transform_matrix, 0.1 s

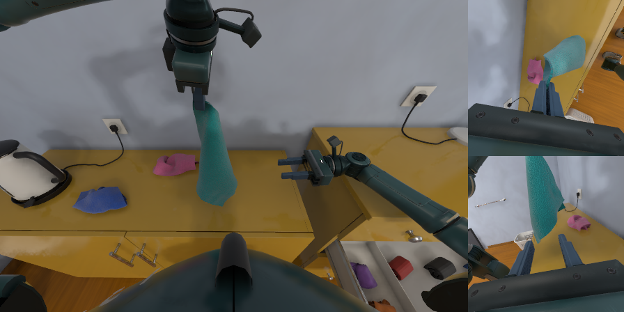R 439 -155 438, 1 99 -10, 100 -1 1, 45. L 435 72 654, 35 12 -93, -94 1 -35, 3. Base. Head 0 43. Camera 112 0 798, 73 0 -68, 0 -100 0
right matrix: -0.006 1.000 0.010 0.439 0.101 -0.009 0.995 -0.155 0.995 0.007 -0.101 0.438; gripper: 0.045
left matrix: 0.031 -0.936 0.349 0.435 -0.992 0.013 0.124 0.072 -0.120 -0.351 -0.929 0.654; gripper: 0.003
base: 0.000 0.000 0.000
head: -0.001 0.752

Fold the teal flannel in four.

left matrix: 0.031 -0.936 0.352 0.435 -0.992 0.013 0.124 0.072 -0.120 -0.353 -0.928 0.654; gripper: 0.000
head: 0.000 0.752
